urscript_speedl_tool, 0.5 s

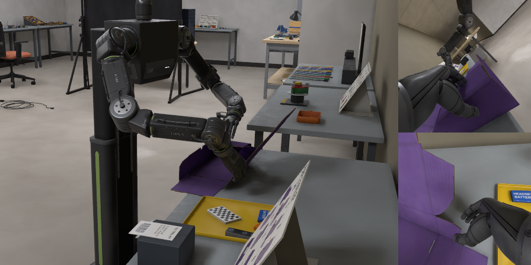R 126 551 1530, -8 69 72, 84 44 -32, 33, tips 12 16 104, 17 62 106, 3 62 105, -10 62 102, -24 65 92. L 120 560 1879, -8 89 -46, 28 46 84, 58, tips 13 -4 105, 18 -74 106, 3 -75 105, -10 -76 102, -23 -77 91. Base. Camera 1458, 1 27 96, 100 -2 0

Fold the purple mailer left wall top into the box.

speedl(in_tool([0.004, 0.008, 0.067, -0.01, 0.03, 0.01]), a=5) # right
rq_move(151) # right
set_thumb([0.000, 0.000, 0.000]) # right
set_index([0.000, 0.000, 0.000]) # right
set_middle([0.000, 0.000, 0.000]) # right
set_ring([0.000, 0.000, 0.000]) # right
set_little([0.000, 0.000, 0.000]) # right
speedl(in_tool([0.000, 0.000, 0.000, 0.00, 0.00, 0.00]), a=5) # left
rq_move(79) # left
set_thumb([0.000, 0.000, 0.000]) # left
set_index([0.000, 0.000, 0.000]) # left
set_middle([0.002, 0.000, -0.002]) # left
set_ring([0.000, 0.000, 0.000]) # left
set_little([0.000, 0.000, 0.000]) # left
set_base([0.000, 0.000, 0.000])
